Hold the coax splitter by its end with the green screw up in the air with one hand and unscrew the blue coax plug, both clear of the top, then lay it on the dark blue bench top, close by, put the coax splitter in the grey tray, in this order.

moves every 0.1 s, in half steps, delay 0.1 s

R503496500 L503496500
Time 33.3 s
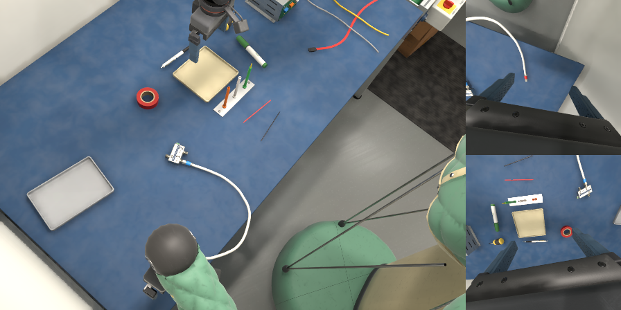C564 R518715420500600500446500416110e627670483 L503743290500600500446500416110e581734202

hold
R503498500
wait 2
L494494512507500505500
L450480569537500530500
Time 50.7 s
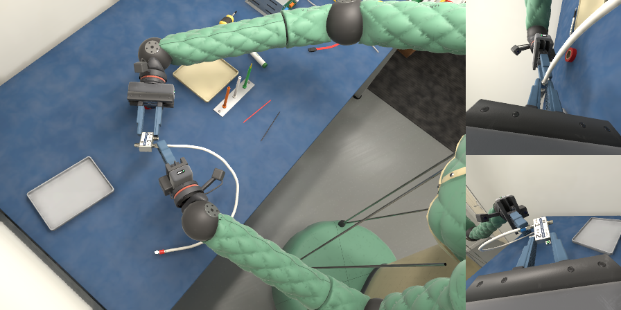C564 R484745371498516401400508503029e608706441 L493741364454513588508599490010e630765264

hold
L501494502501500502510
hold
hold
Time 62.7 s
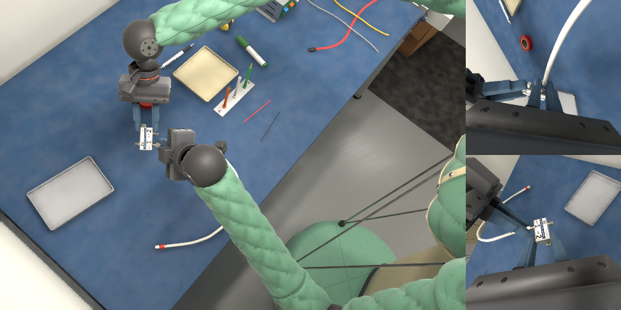C564 R484738371504583445400507503029e594667454 L493742364457571556501562422010e600761260

R508522501427504502500 L506492508572494496500
R507520497428506504500 L505488506573494498500
R505522491434506504500e522608438 L504486502568494499500
R504520486444504504500e510584433 L502488499557494500500
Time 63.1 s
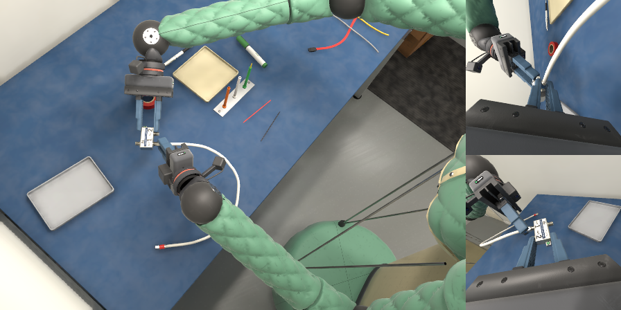C564 R485742372501543410400508503029e605693451 L493742365456536582507593463010e618764259

R503516487460504504500e502560442 L500488500544496500500
R504512489477504503500 L501490502530498502510
R505508493491502502500
L504490505506500501500
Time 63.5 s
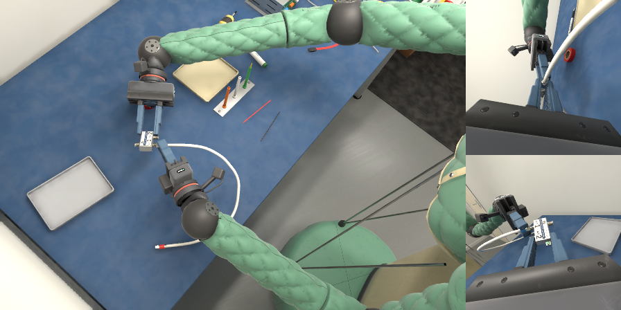C564 R484745371499517401400507503029e608706441 L493741364454513588507599489012e627764258

hold
R503494500513500500500 L503494503491500502500
R501486502540496499500 L503498503461504503500e462500510
R502478506566494499500 L504502502436506503500
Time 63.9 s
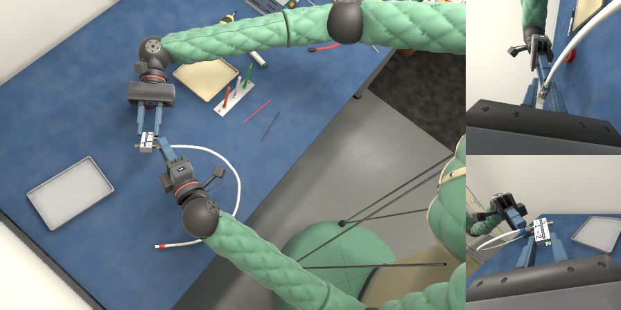C564 R485745370499523403400507503029e608706442 L493741365454518587507598483021e626764259

R501472504581494499500 L503504497423506503500
R501470502586494498500e438356532 L502504496417506502500
R501472502573494498500e439372508 L501502494427504502500
R501478502553496499500e448406490 L501500492446502503500
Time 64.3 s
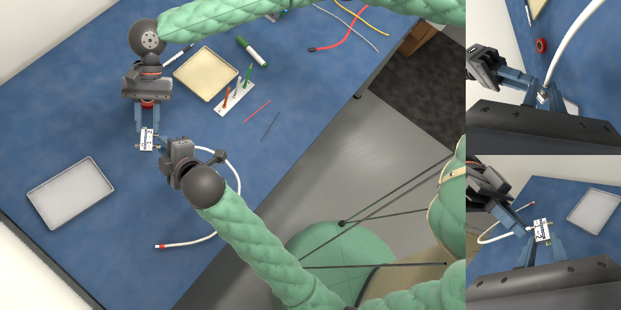C564 R484740371503573432400507503029e600681454 L493742365457562566503574432020e610763259

R503486500532498498500 L503498495467502501500
R503486500517498499500 L504496502482502499480
L504498502
hold
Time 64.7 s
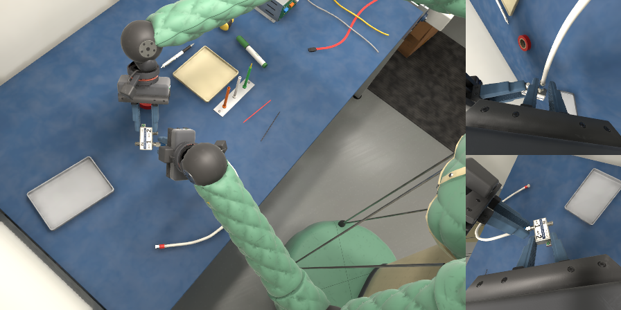C564 R484738371505586450400508503029e594665453 L493743364457575551502557418018e599761259

R503494503500500500500
R503494503497500500500 L502498499503500500500
R504502502474500500500 L503496500526498500500
R504512505447502501500 L504494505553496499500
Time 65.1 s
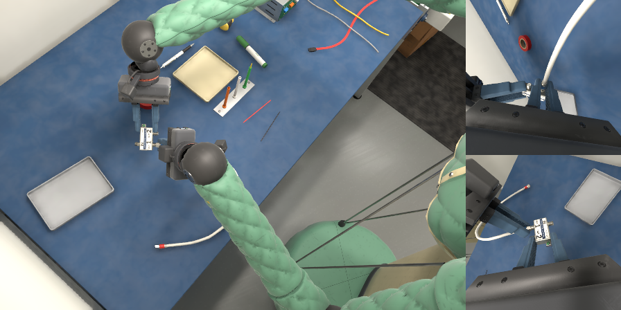C564 R484738371505585447400507503029e594665454 L493742364457573553502560420010e599761259

R507520502430504502500 L505494506567496497500
R507520499427504505500 L505488506571496499500
R505522493428504504500e530616442 L504488502571494499500
R504522489438504503500 L503488500566494499500
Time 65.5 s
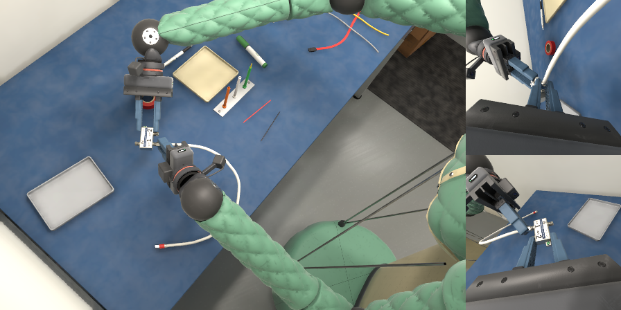C564 R484742372501548412400507502029e604690452 L493742365457540581506590458010e616764258

R504518489454504504500 L502488499551494500500
R504514489468504502500 L502488499534496501500
R505508493486504501500 L503490500518498501500
L503492503508500501500
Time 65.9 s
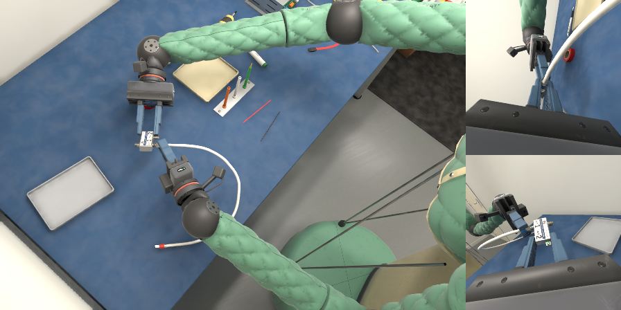C564 R485745371499517401400508502029e608706441 L493741365454514588508599489010e626764257

R503502497501502502500
hold
L503496500500500500500
hold
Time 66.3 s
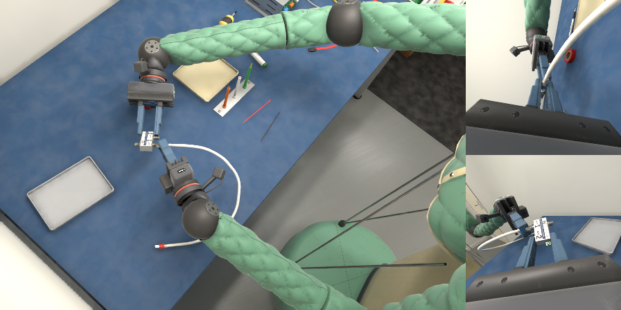C564 R485745371499516401400508502029e608707441 L493741365454513588508599489010e626764257

hold
hold
L504494502501500502510
hold
hold
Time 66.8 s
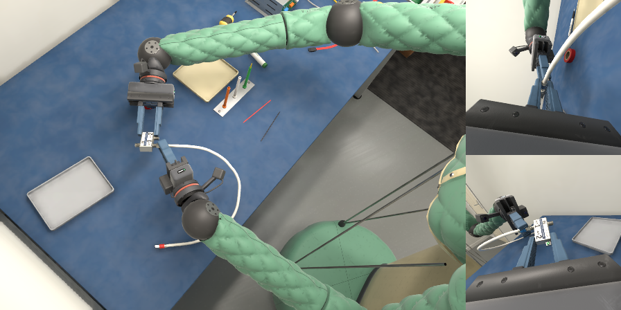C564 R485745371499517401400507502029e608707441 L493741365454513588508599489014e626764257

hold
L502496499500500500500
R503490503523498500500 L501496502478502502500
R502478506556496499500 L503498503446504503500e445498511
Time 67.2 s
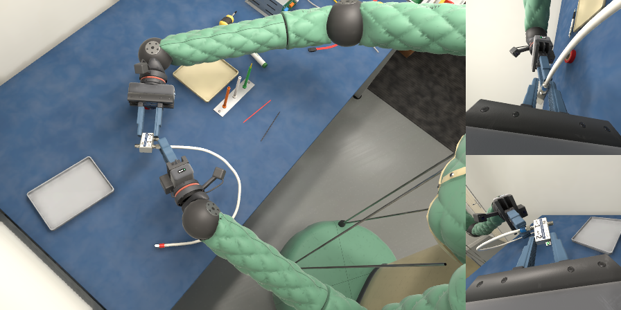C564 R485745370498518402400507503029e608707441 L493741365454513588507599489020e626764257

R502470506577494497500 L501500502426506503500
R502470506584492496500 L502502499417506502500
R501472504577494497500e439366516 L502502493423504503500
R500472500564496500500e442384498 L501500492436504503500
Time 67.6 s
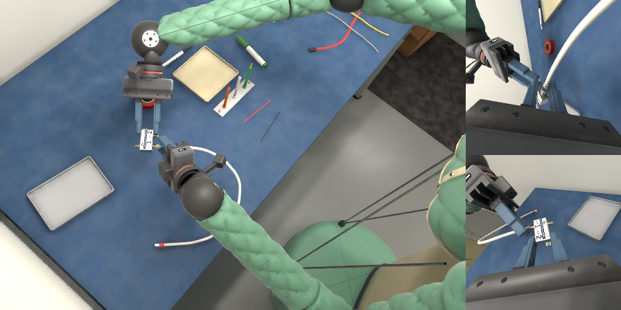C564 R484741371503563422400508503029e602685453 L493742365457553573504582443020e612763257

R503482500541496500500e457428485 L503500495459502500500
R503486500523498500500 L504498499476502499500
R506492501509498498500 L505498503489502499480
hold
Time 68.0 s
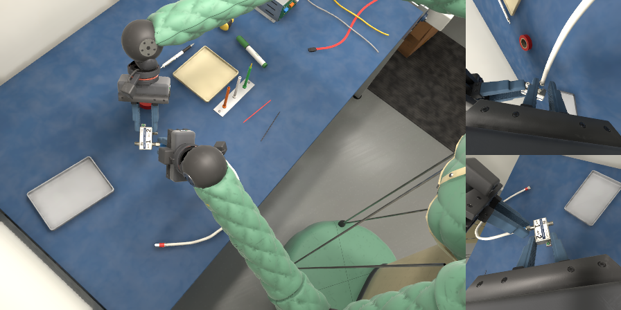C564 R484738371505586449400507503029e594666454 L493743364457574552502558419020e598760258

R503494503500500500500
hold
R501498502484500500500 L503496500516498500500
R503508503457502501500 L503494503543496499500
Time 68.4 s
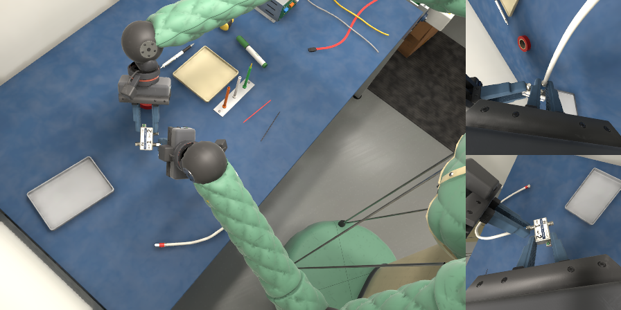C564 R484738371505586450400508503029e593665453 L493743364458575551501557418011e597760258

R507518505436504503500 L505494503563496498500
R507520502428506504500 L507490505571496499500
R506522498428506504500 L505488503573494498500
R504522492433504503500e521606434 L503486500568492499500
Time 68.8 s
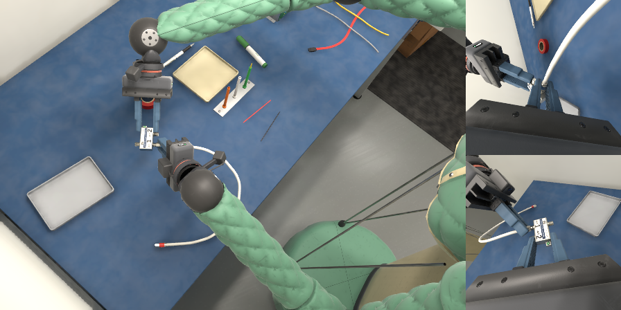C564 R484741372502559419400508503029e603687453 L493742365457550576505585447010e613763257

R502518490447504504500e508578437 L500488497557494500500
R502516490461506503500e503556446 L500490497542496502500
R505510493478504502500e500534462 L503490497526498500510
Re494514477 L504492502513498500500
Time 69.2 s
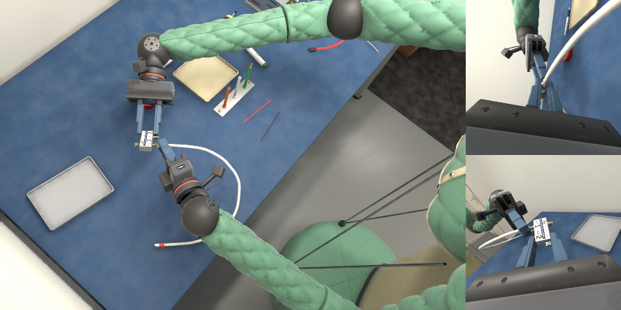C564 R484744371499521402400508502029e608705442 L493741365455516588507599485010e624764255

R503504500500502503500
hold
R503498500
L502494499
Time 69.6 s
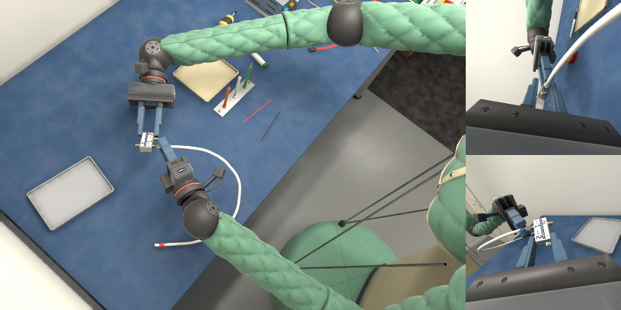C564 R485745370498517401400507503029e608707441 L493740365454512588508599490021e626764256

R503492500517498499500 L503496500483502501500
R503484503546496499500 L504500502454504504500e456498512
R501476507568494499500 L504502502434506504500
R502472506581494499500e448368547 L504504499423506503500
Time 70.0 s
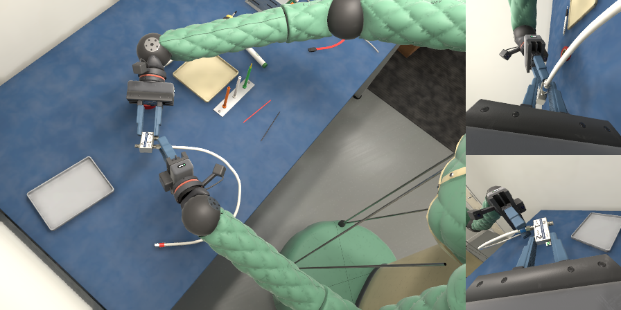C564 R484744370500532405400507503029e607701446 L493741365455526586506596474021e622764256

R501470502583494498500e437356527 L501504494420504503500
R501472502570496498500e443378505 L499502493430504502500
R502478499550496498500e454414488 L501500492449504500500
R503486500530496499500e467452481 L503498497469502499500
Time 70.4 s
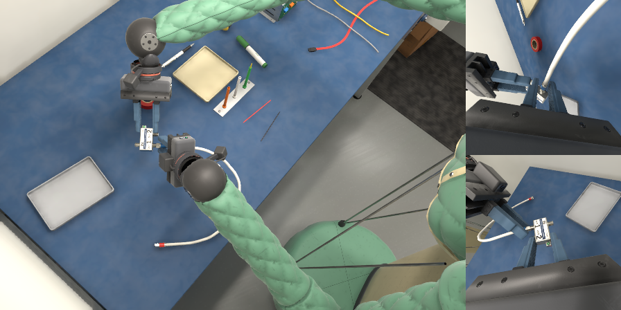C564 R484739371504578438400507503029e597672454 L493742364457566561502568427020e603761257

R503488500514498499500e478476482 L504496502484500500480
L504498502494500499500
L504496502
hold
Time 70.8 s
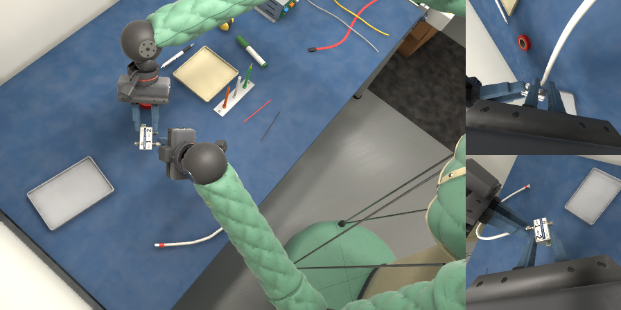C564 R484738371505586450400508503029e593664453 L493742364457575551502557418011e597760258

R504498502493500501500 L504498499506500501500
R504506502468502502500 L504498502530498499500
R504514505443504502500 L504494505557496498500
R507520502430504502500 L505492506570496498500
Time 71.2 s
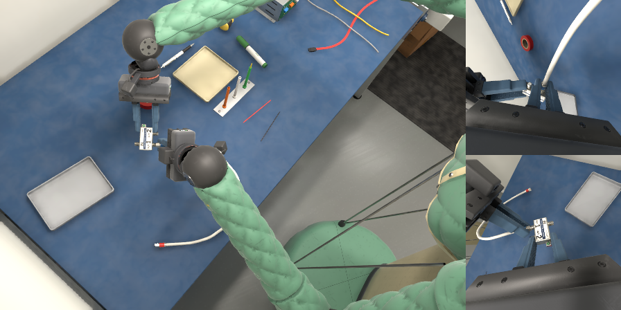C564 R484738371504581441400508503029e596670454 L493742364457570558502564424010e601761257

R507520499428504504500 L505488503574494499500
R505520493431504504500 L503488500570494500500
R504522489438504503500e514594432 L503488497561494499500
R504518489456504502500 L502490496548494500500
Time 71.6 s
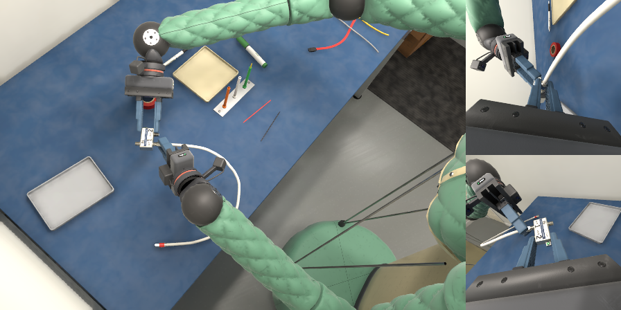C564 R484742372501541409400507502029e606696449 L493741365456534583506594465010e619764256

R502512493474504503500 L502490499531496501510
R503506497487504503500 L503490500516498500500
R504504499
hold
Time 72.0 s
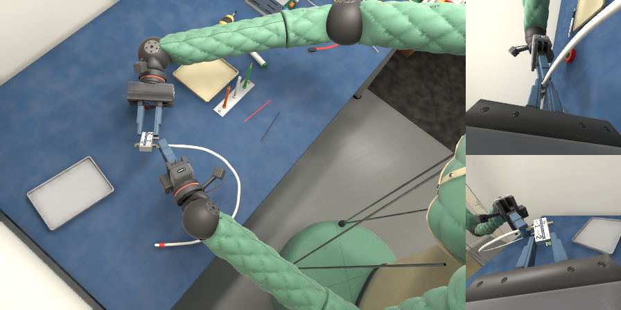C564 R485745370498517401400507503029e609707441 L493740365454513588508599490021e625764255

R503496500508500501500 L503496503494502502500
R501488502536496500500 L503500503468504502500e465498510
R501480504562494497500 L504502502443506502500
R501474504577494497500 L503504500426506503500
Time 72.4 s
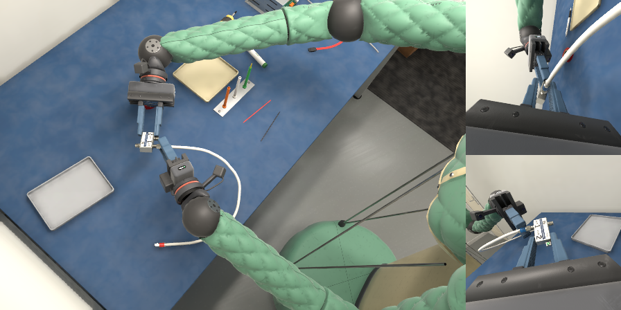C564 R485744370499527404400507503029e607702445 L493741365455522587507598479021e623764255

R503470503583494498500e441360535 L502504496417506502500
R503470503577494500500e440366515 L499500493424504502500
R501476502558496499500e447398491 L501500492443502502500
R502482499537496498500e459434481 L502498496460502501500
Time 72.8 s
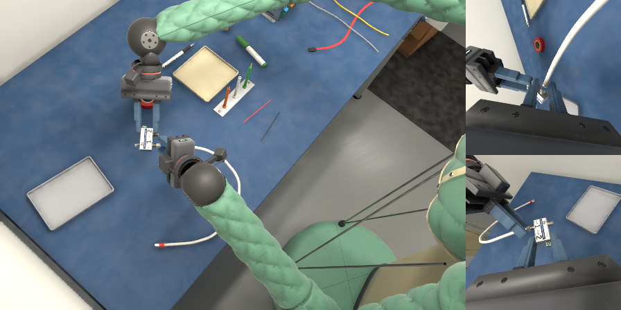C564 R484740371504575434400507503029e598675454 L493742365457564564503572431020e604761255

R503488500519498498500 L504498499479502499480
R504492499507500499500 L504498502490502500500
hold
hold
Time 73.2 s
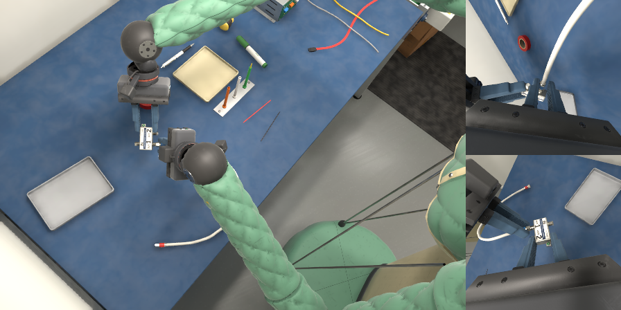C564 R484738370505586450400508503029e593664453 L493743364457575551501557418011e596760256

L503498497502500499500
R503502503480500501500 L503496500522498498500
R504512505452502500500 L503494503548496500500
R507520505433504503500 L504494505566496499500
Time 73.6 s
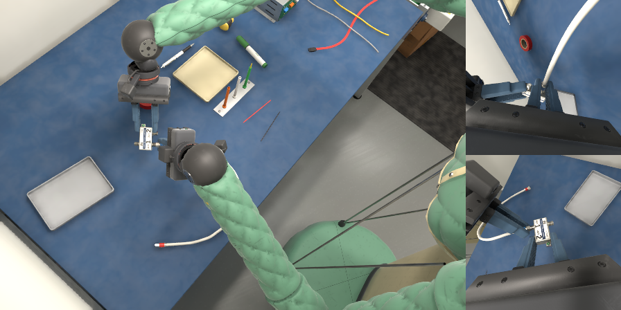C564 R484738371505583445400508503029e595667454 L493742364458572555502562421010e598760256

R507520502427504505500 L507490505573494498500
R507522497428504504500e534624447 L504488502573494498500
R505520491436506503500e520604435 L503486497567494500500
R502518490448504503500e510576436 L501488494552494501500
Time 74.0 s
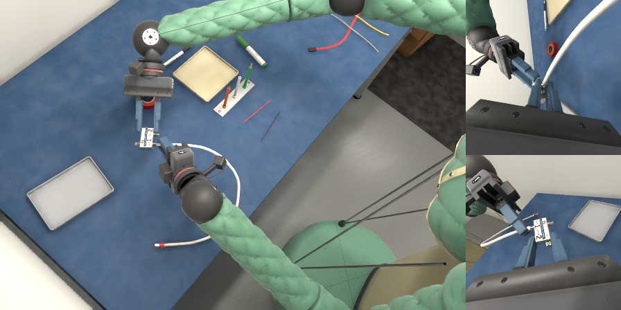C564 R485742372501545411400508502029e605694450 L494741366457537582506592461010e617763255

R504516492464504503500 L500490497538494500500
R503508495483504504500 L502490499523496500500
hold
R504504502
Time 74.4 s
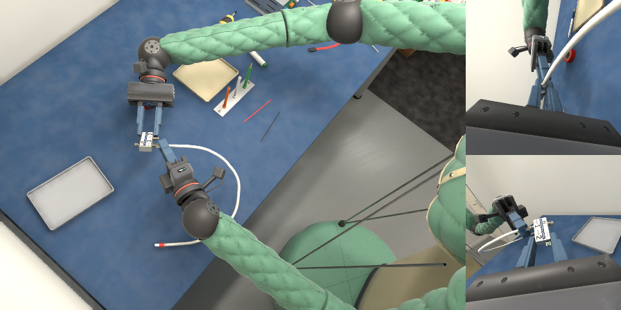C564 R485745370499517401400508503029e608706442 L493741365454513588508599489010e624764253

hold
R503504500 L501494502501500502510
hold
hold
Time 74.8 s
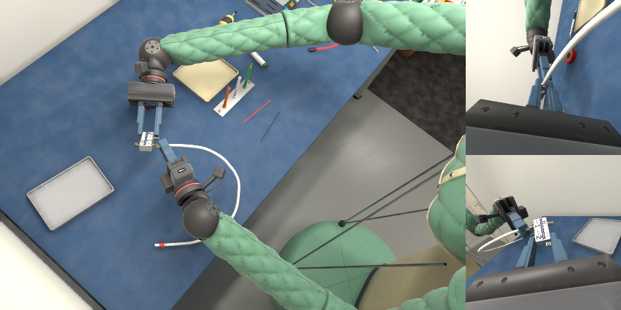C564 R485745370499516401400507503029e608706441 L493741365454512588507599490010e624764253

L503494500
L503496500500500500500
R503490503522498498500 L504498502478502502500e478500515
R502482506552496497500 L504502502448504503500
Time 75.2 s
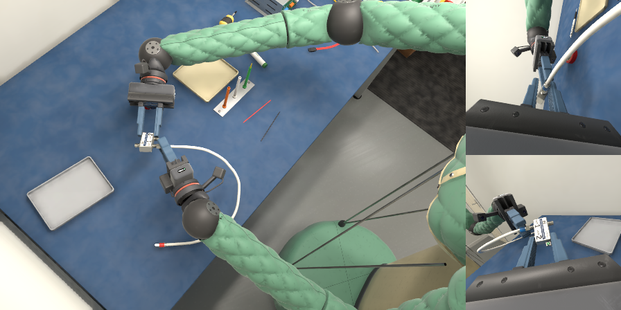C564 R485745370498517402400507503029e608706442 L493740365454512588507599490020e624764253

R501474507574494499500 L503504500430506502500
R503472503581492499500 L502506496420506503500
R501468502580492497500e435358519 L501504494420504503500
R500472500566496499500e440380499 L501502492434504501500
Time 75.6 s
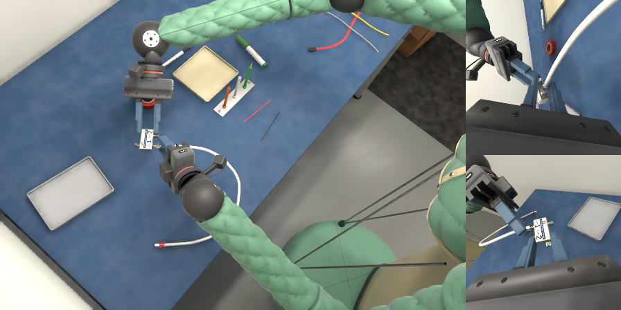C564 R484741371503567426400507502029e599677454 L493742365457556571503579439020e606762255

R500478500547498498500e455418485 L502498493452504500500
R503488500524498498500e468460479 L504498499472502500500
R506490501512498498500 L504498502487500500480
hold
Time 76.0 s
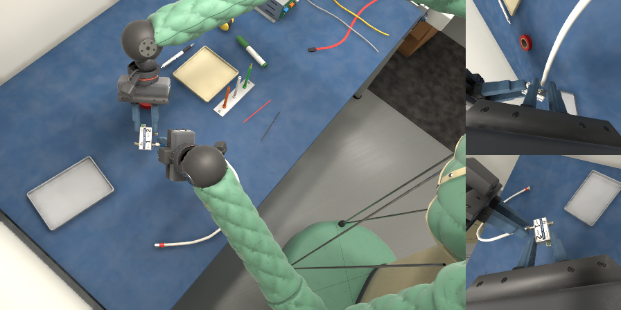C564 R484738371505586449400508503029e593665454 L493742364457574552501558419020e596759255

hold
hold
R501500502488500502500 L502498499510500500500
R503508503463502502500 L501496502537498498500
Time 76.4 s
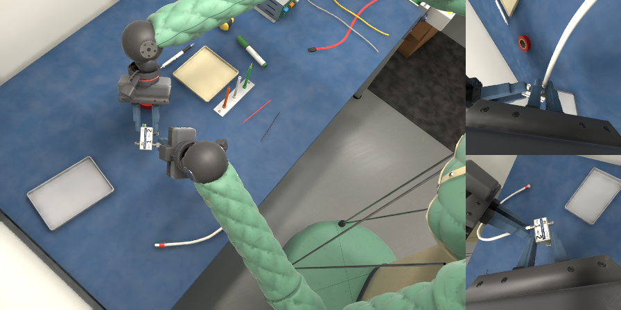C564 R484738371505587450400508503029e593663454 L493742364457575551501557418010e595759256

R505516506440502502500 L504494505560496498500
R507520502428504504500 L507492505571494499500
R507520499428504504500 L505488503573494498500
R505522493431504504500e527616437 L504488499570494498500
